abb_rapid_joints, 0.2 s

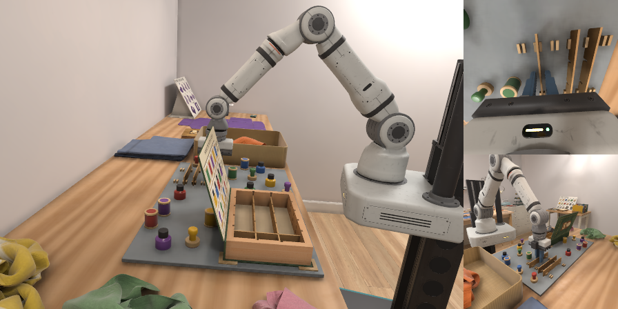R joints -15 39 101 1 40 -90, 591 144 29, 0 1 -100, 97 24 0, 17. Torso joints 452. Camera 286 1101 402, 24 -93 -29, -96 -27 7
MoveAbsJ [-14.9,39.0,100.5,0.8,40.4,-89.5], vmax, fine, tool0;
g_MoveTo 17.0;
Set_torso [452.0];

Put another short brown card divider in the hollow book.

g_MoveTo 0.0;
